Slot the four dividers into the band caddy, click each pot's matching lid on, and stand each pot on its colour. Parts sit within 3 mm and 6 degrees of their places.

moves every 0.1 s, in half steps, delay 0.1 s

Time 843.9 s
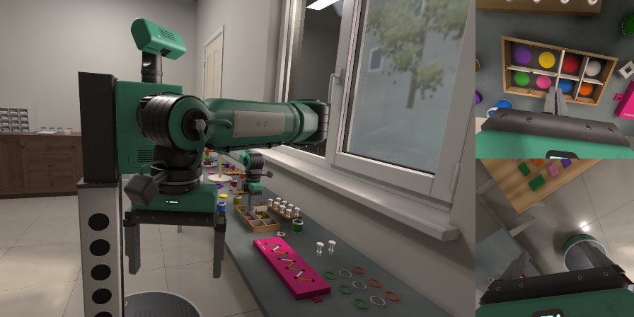C511 R480560339500600500400500500110e539505409 L519611529500600500534500406002e478549612

L496522501
L497516502500500500500
hold
L497502499
hold
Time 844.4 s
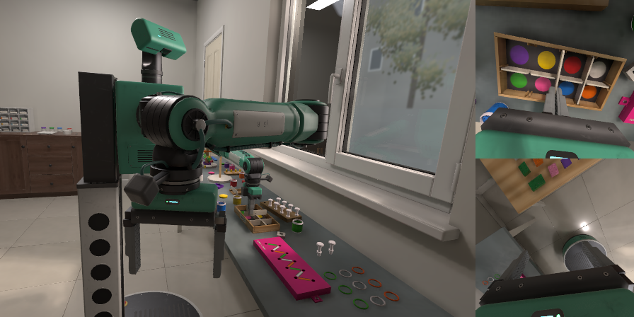C511 R480560339500600500400500500110e539505409 L519616529500600500534500406002e477552612

hold
L496508501
L496516501
L497518499
L498514501
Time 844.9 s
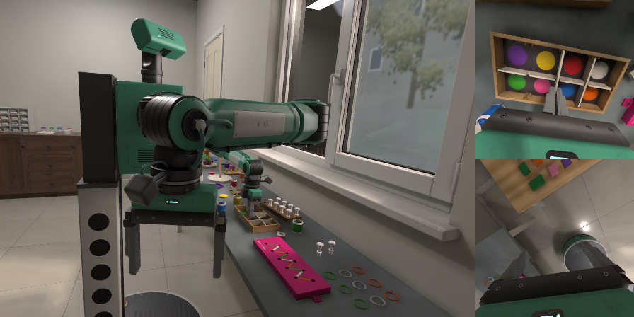C511 R480560339500600500400500500110e539505409 L518618529500600500534500406002e477553611

L498508501
L498506501499502498512
hold
L498500501500500500500
L498498501
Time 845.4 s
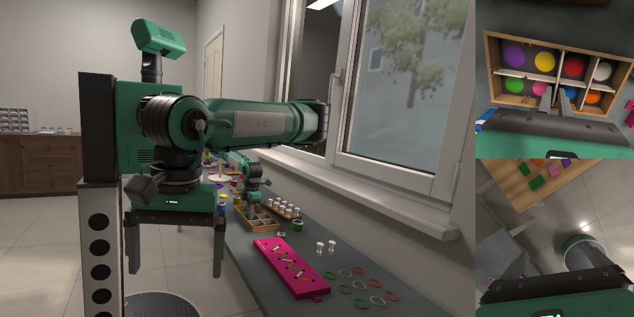C511 R480560339500600500400500500110e539505409 L518621529500600500534500406014e476554611

hold
hold
L498474501
L496448505500502500500e511470509
L493428522500516500500
L487420545500532500500
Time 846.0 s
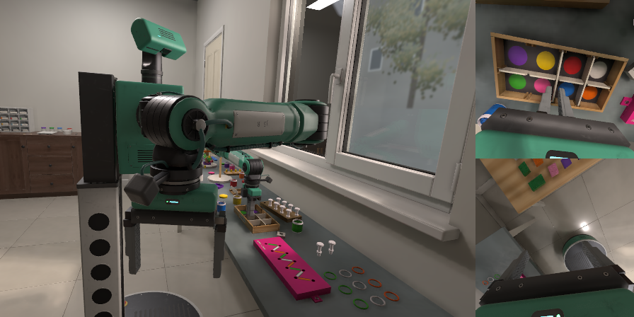C511 R480560339500600500400500500110e539505409 L518615529500600500533500406014e477551612

L481438575500542500500
L477464602500546500500
L475486613500548500500
L472496613500546500500e429464574
L474498612502546499500e426462569
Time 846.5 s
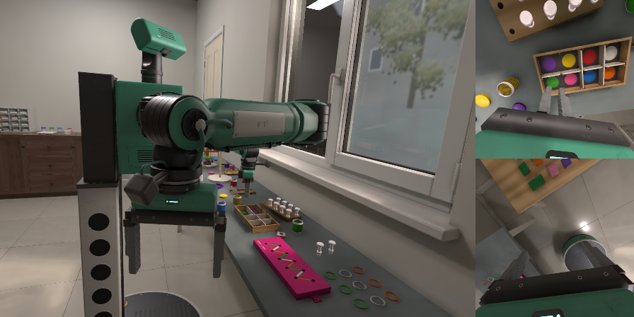C511 R480560339500600500400500500110e539505409 L514602551500600500495500400014e466539631

L473498614502548499500e418464565
L474500612501546502500
L475500613501546502500
L473500614502548499500
L473500614502548499500
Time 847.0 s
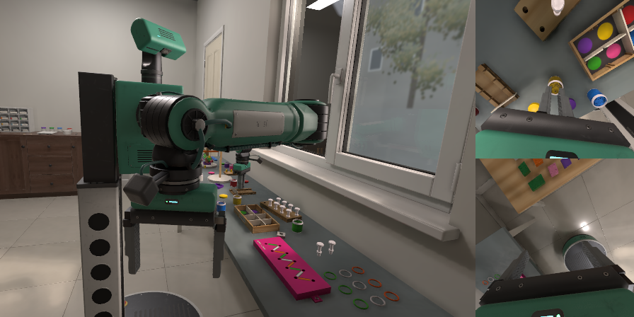C511 R480560339500600500400500500110e539505409 L507602582500600500452500412014e443530648

L474500612500546500500e424468530
L474498612500546500500
L476498608502546499500
L477504602502544499500
L480510585502538499500
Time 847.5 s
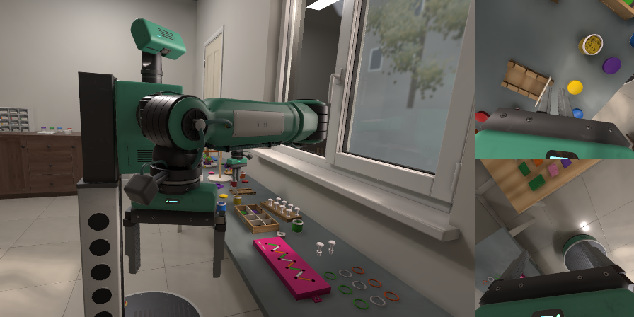C511 R480560339500600500400500500110e539505409 L500602613500600499419500441014e421523656

L482516570503530501500
L490524546500520500500
L495526525500512500500
L497516509
hold
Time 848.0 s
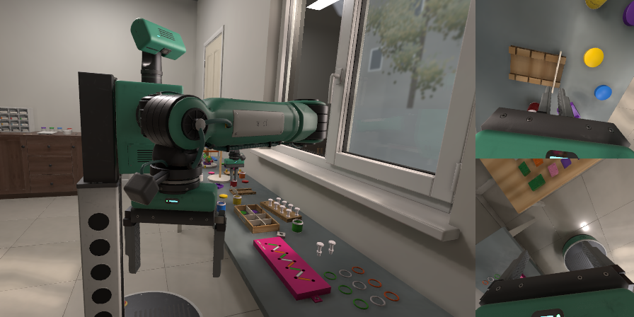C511 R480560339500600500400500500110e539505409 L497607630500600499407500464014e413522657

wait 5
L499498498
hold
hold
hold
L499520498
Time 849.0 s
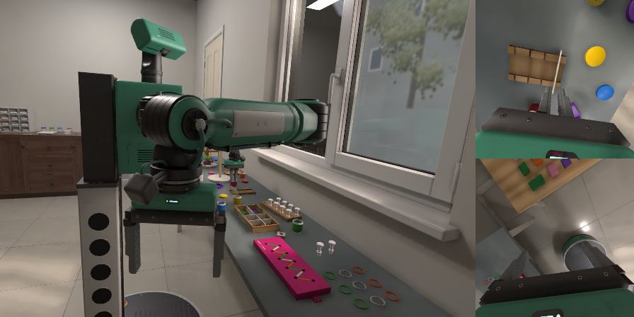C511 R480560339500600500400500500110e539505409 L497608630500600500407500464014e413522657

L499540498502502499500
L500548500
L500544500e517512496
L499534498e515506497
L497518499
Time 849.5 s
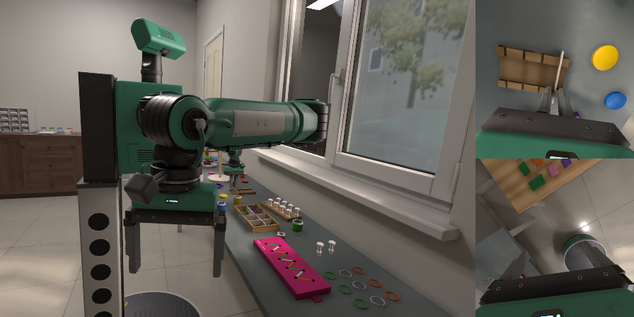C511 R480560339500600500400500500110e539505409 L497619630500600500406500465014e416525656

L498508501
hold
hold
L499498498500500500486
hold
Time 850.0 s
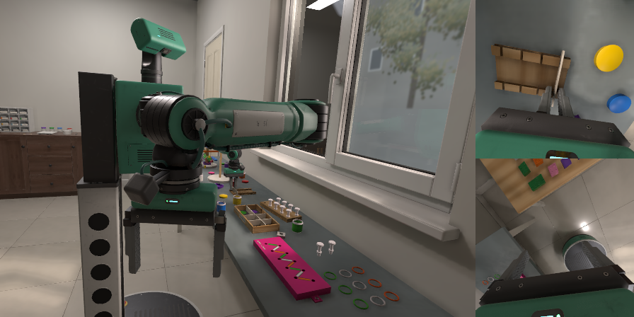C511 R480560339500600500400500500110e539505409 L497621630500600500406500465014e417526656

hold
hold
hold
hold
L497474499
L499446496500496500500
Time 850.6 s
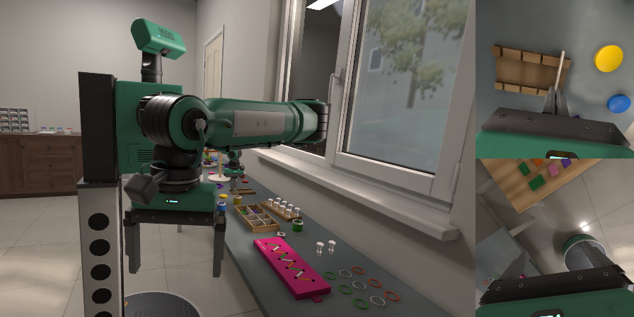C511 R480560339500600500400500500110e539505409 L497620630500600500406500465002e417526656

L502420484500480500500
L505408465500464500500
L511428430498454501500
L518456401498448501500
L523480386500446500500e569512488
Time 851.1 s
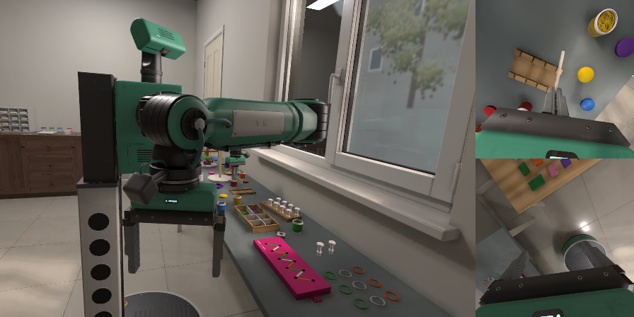C511 R480560339500600500400500500110e539505409 L499601618500600500421500439002e416522657

L522494382500446500500e582514482
L520500383497448499500
L522500382497448499500
L522500382497446499500
L520500383498446501500
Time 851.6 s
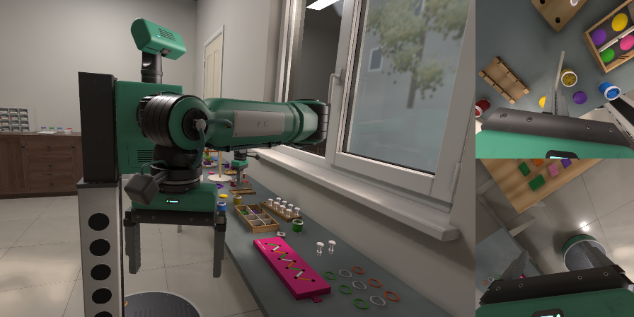C511 R480560339500600500400500500110e539505409 L506599586500600501460501408002e438527651

L520498383500446500500e593530445
L521500385499446498500e590528440
L521506387497448499500e582532435
L518512397497452499500
L515526418499458498500
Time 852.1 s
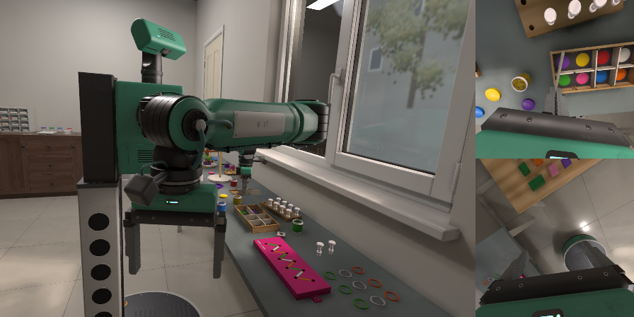C511 R480560338500600500400500500110e539505409 L512600554500600500510500400002e462536635

L510540443500466500500
L505542468500476500500
L501536487499486498500
L498522497
hold
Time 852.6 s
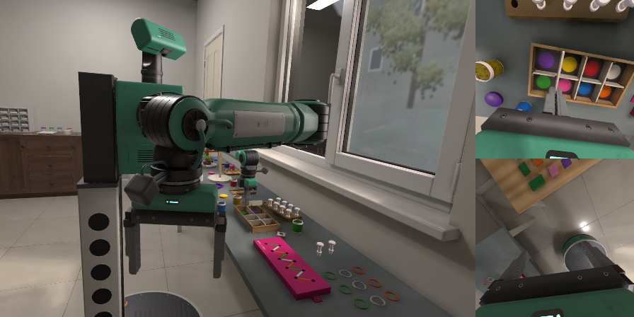C511 R480560339500600500400500500110e539505409 L514611542500600500534500406002e470546624

hold
hold
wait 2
L498498504
hold
hold
